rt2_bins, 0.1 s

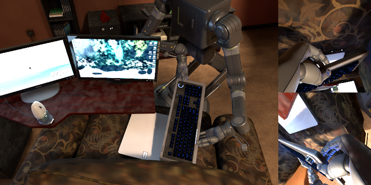R 213 170 719, 43 90 8, 13 3 -99, 10, tips 17 34 124, 24 60 125, 7 58 125, -10 43 56, -22 42 51. L 383 488 639, 95 -30 3, 4 22 98, 8, tips 15 -38 124, 22 -61 125, 4 -62 125, -12 -62 122, -27 -60 109. Camera 894 733 1515, -37 -58 -73, -84 54 1

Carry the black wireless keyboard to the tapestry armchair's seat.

0 125 134 126 125 133 134 254 128 128 128 128 128 128 128 128 128 128 128 128 128 128 128 115 137 121 126 134 134 255 128 128 128 128 128 128 128 128 128 128 128 128 128 128 128
